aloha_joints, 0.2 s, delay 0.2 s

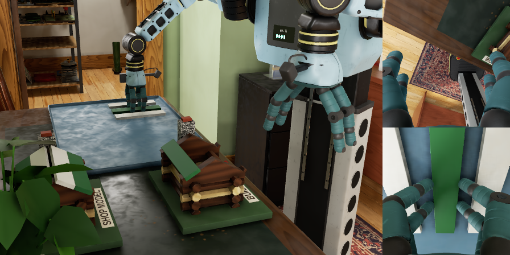R joints 69 121 -110 105 92 -50 -82, 168 -588 20, 0 0 -100, 46 89 0, 32, tips 19 -24 131, 19 24 131, -19 23 131, -19 -26 131. L joints 100 52 -90 92 -84 97 -50, 507 262 255, 0 0 -100, 0 -100 0, 112, tips 19 66 131, 19 -66 131, -19 -66 131, -19 66 131. Torso joints 696. Base. Camera 1165 617 527, -68 -64 -35, -69 72 1
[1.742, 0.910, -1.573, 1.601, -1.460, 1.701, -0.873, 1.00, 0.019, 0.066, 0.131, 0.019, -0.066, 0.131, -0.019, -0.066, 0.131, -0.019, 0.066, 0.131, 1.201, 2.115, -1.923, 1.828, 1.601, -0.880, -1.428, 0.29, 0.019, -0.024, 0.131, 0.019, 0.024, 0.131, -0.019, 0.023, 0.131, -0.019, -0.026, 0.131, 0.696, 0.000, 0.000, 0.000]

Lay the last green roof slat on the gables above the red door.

[1.742, 0.911, -1.572, 1.601, -1.460, 1.701, -0.874, 1.00, 0.019, 0.066, 0.131, 0.019, -0.066, 0.131, -0.019, -0.066, 0.131, -0.019, 0.066, 0.131, 1.171, 2.170, -1.797, 1.973, 1.570, -0.977, -1.368, 0.16, 0.019, -0.020, 0.130, 0.019, 0.019, 0.130, -0.019, 0.019, 0.130, -0.019, -0.020, 0.131, 0.696, 0.000, 0.000, 0.000]
